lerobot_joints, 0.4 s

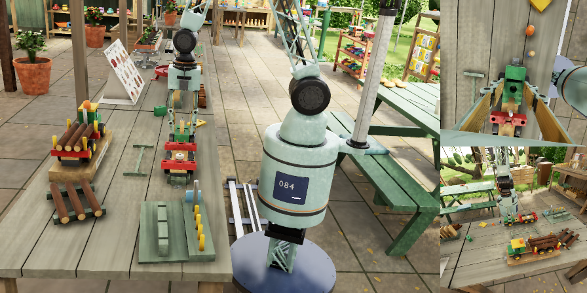R joints 76 22 141 -1 17 84, 137 -450 94, -1 0 -100, -36 93 0, 55. Torso joints 34. Base. Camera 1509 122 667, -88 -26 -40, -32 95 7
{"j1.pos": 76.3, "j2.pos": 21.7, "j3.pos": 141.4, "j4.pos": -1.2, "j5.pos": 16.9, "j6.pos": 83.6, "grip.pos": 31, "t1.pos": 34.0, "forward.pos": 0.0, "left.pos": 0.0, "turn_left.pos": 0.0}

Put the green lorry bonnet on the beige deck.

{"j1.pos": 76.3, "j2.pos": 21.8, "j3.pos": 141.4, "j4.pos": -1.2, "j5.pos": 16.8, "j6.pos": 83.6, "grip.pos": 38, "t1.pos": 33.9, "forward.pos": 0.0, "left.pos": 0.1, "turn_left.pos": 0.0}
